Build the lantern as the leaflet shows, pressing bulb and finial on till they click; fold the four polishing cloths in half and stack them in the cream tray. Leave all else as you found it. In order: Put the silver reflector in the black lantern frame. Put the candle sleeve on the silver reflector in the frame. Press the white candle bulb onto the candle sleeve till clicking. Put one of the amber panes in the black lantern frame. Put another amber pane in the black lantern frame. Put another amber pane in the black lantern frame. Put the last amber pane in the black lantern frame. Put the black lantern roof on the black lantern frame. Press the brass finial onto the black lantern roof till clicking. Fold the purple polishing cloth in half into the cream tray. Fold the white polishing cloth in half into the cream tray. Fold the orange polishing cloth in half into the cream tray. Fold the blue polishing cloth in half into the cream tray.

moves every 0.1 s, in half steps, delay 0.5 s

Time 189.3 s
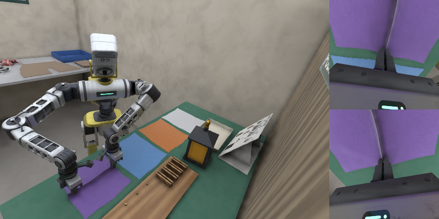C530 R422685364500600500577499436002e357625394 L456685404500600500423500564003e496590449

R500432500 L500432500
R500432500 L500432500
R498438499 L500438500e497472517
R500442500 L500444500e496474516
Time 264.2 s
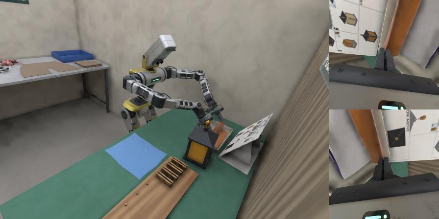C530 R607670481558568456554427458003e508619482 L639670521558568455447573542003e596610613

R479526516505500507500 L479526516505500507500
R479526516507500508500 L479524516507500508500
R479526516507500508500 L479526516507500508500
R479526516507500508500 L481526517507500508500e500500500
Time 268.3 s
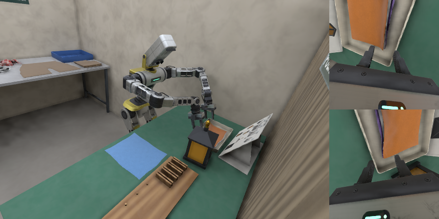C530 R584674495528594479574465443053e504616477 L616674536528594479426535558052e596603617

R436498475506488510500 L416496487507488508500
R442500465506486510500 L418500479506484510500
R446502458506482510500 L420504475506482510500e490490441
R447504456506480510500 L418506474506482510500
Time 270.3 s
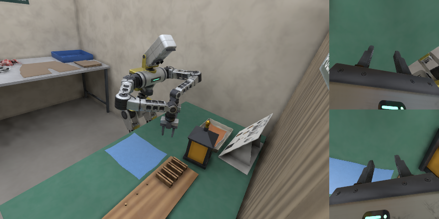C530 R528674465501600500599499485053e456613456 L536674516501600500401501515052e579601571

B499500497
B499500486
B500500472
R498500499 L498500499 B501500458
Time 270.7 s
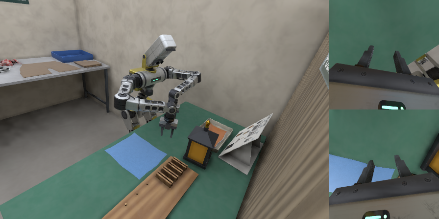C530 R527674464500600500599500486053e456613456 L535674515501600500401501514052e578601570

B500500446
R498500499 L498500499 B500500437
L498500499 B500500431
B500500428
B500500428
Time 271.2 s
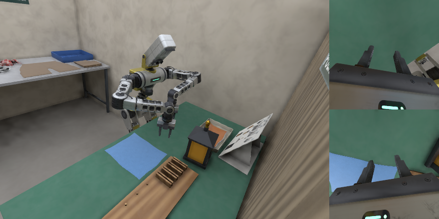C530 R520674461500600500598500480053e446613459 L531674512500600500402501520052e577601562

R499500502 B500500433
B500500440
B500500450
B500500462
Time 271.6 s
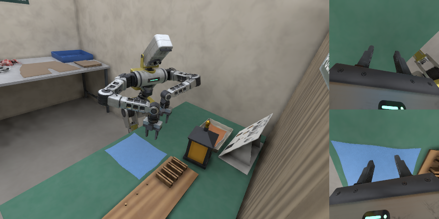C530 R496674455500600500592500462053e421613468 L516674503500600500408501539052e570601542

B500500476
R503500499 L502500501 B500500490
hold
R503500499 L503500499
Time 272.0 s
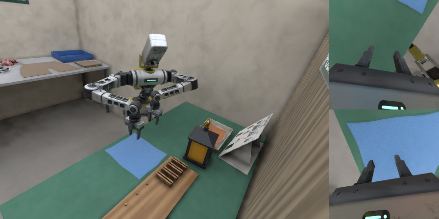C530 R470674454501600500583500444053e401614480 L499674497501600500417501556052e561601525

hold
hold
hold
R500502491 L500502491
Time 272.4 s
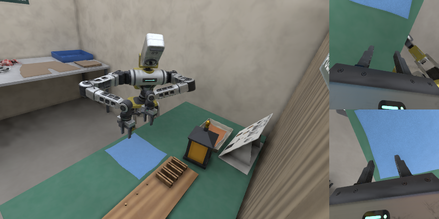C530 R462674455501600500579500439053e396614484 L494674496501600500421501561052e559601522

R502506480 L502506480
R503510467 L502510469
R504512456 L503510458
R506514448 L504512449
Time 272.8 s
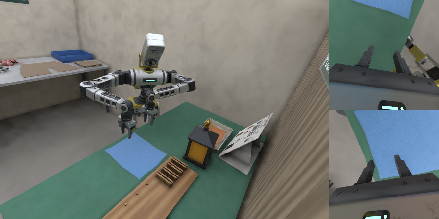C530 R463674455500600500579500439053e397614483 L494674496500600500421501561052e559601522

R508516442 L505516443
R507516439500498500500 L504516440
R505514438 L505516438500498500500
R504516440 L505516438
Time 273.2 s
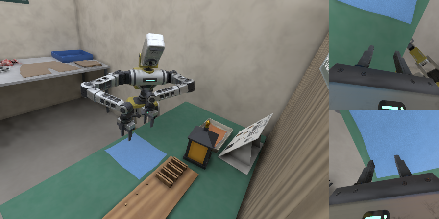C530 R463675448500600500579500439053e400614482 L495675489500600500421501561052e557603521

R505516438 L504516440
R505516438 L504516440
R505518443 L505516443
R504522456 L504520456
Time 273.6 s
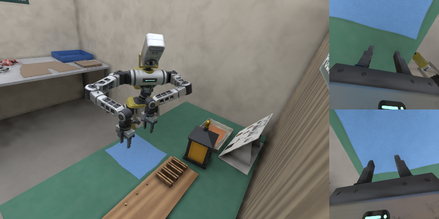C530 R465679435500600501580500440053e408616479 L496679476500600500420500561052e551608519

R503526470 L502526471
R503526483 L501528482
R501526494 L500524491
R499518497 L499518497
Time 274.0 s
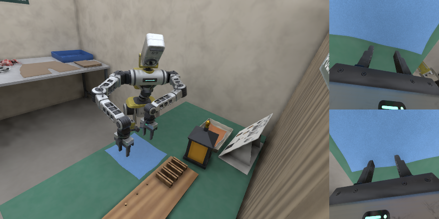C530 R466683422500600501580500440053e420619476 L497682463500600501420500560052e542614517

R499510497 L501512498
R501506498
hold
hold
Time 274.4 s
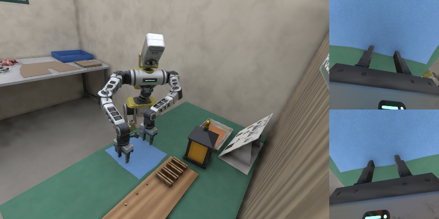C530 R466688418500600501580500440053e426622476 L497688459500600500420500560052e537618517

hold
R497504501 L500506500
R497514501 L500518500
R497518501 L499522502
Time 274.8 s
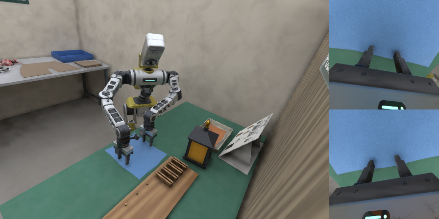C530 R466690417500600500580500440053e427623476 L497690459500600500420500560052e537619517

L500514500
R500504500500498500500 L500512500
R500506500
R500508500 L500510500
L500508500
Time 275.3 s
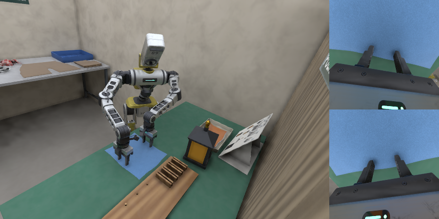C530 R466692417500600500580500440053e427624476 L497692459500600500420501560052e537620517

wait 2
R500508500500500500497 L500508500500500500497
hold
R500508500500500500497
L500506500500500500497
R501510498501500498497 L500508500
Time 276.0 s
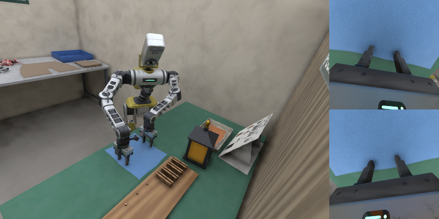C530 R466692417500600500580500440053e426624476 L497692459500600500420500560052e536621517

L501508498500498500497
R500508500500500500497
L501508498500500500497
R501508498501500498497
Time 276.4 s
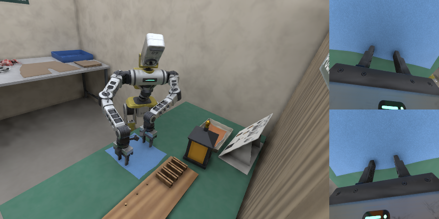C530 R466692417500600500580500440048e426624476 L497692459500600500420500560047e537620517

L503508499500500500497
R501510498500500500497
L503508499501500498497
R501508498500498500497
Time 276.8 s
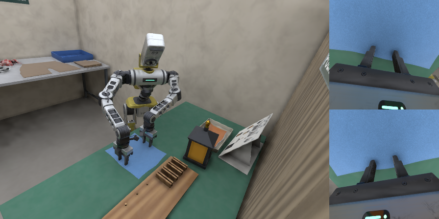C530 R466692417500600500580500440043e426624476 L497692459500600500420500560042e537620517

L500508500500500500497
R500510500501500498497
L503508499500500500497
R500508500500500500497
